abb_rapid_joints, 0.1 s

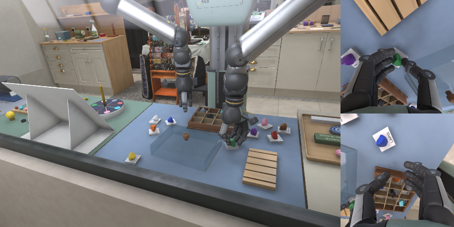R joints 86 20 -127 122 -58 -22 -12, 318 -104 875, -1 -1 -100, -95 -32 1, 32, tips 0 -26 145, 23 23 146, 0 25 147, -23 23 146. L joints 84 24 -125 94 -52 -8 -59, 471 135 835, 0 -1 -100, 78 -63 0, 17, tips 0 17 144, 23 -14 146, 0 -18 147, -23 -12 146. Torso joints 857. Base. Camera 1168 245 1310, -80 -40 -45, -41 91 -9
T_ROB_R: MoveAbsJ [86.2,20.0,-126.9,122.3,-58.5,-22.1,-11.6], vmax, fine, tool0;
T_ROB_R: g_MoveTo 32.4;
T_ROB_R: Set_thumb [0.0,-25.5,144.6];
T_ROB_R: Set_index [23.0,23.4,146.3];
T_ROB_R: Set_middle [0.0,24.6,146.5];
T_ROB_R: Set_ring [-23.0,23.4,146.3];
T_ROB_L: MoveAbsJ [83.8,23.5,-124.8,94.4,-52.4,-8.1,-58.9], vmax, fine, tool0;
T_ROB_L: g_MoveTo 17.3;
T_ROB_L: Set_thumb [0.0,17.5,144.2];
T_ROB_L: Set_index [23.0,-13.7,145.6];
T_ROB_L: Set_middle [0.0,-17.6,146.6];
T_ROB_L: Set_ring [-23.0,-12.3,145.8];
Set_torso [856.6];
Set_base [0.0,0.0,0.0];

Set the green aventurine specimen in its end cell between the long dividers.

T_ROB_R: MoveAbsJ [86.6,26.6,-127.0,119.8,-57.1,-21.0,-40.8], vmax, fine, tool0;
T_ROB_R: g_MoveTo 32.2;
T_ROB_R: Set_thumb [0.0,-25.8,144.5];
T_ROB_R: Set_index [23.0,23.5,145.9];
T_ROB_R: Set_middle [0.0,23.7,146.5];
T_ROB_R: Set_ring [-23.0,23.5,145.9];
T_ROB_L: MoveAbsJ [83.7,23.5,-124.9,94.3,-52.3,-8.1,-58.9], vmax, fine, tool0;
T_ROB_L: g_MoveTo 2.3;
T_ROB_L: Set_thumb [0.0,11.0,141.6];
T_ROB_L: Set_index [23.0,-12.1,144.5];
T_ROB_L: Set_middle [0.0,-11.6,144.6];
T_ROB_L: Set_ring [-23.0,-11.2,144.7];
Set_torso [858.1];
Set_base [-0.1,0.0,0.0];
